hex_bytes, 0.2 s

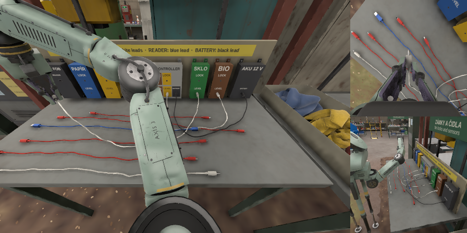R -441 230 364, -10 99 9, 68 0 73, 12. Base. Head 0 42. Camera 408, 0 67 74, 100 0 0

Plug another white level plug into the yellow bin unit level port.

88099B7D17C48249C2FFF800800800800800
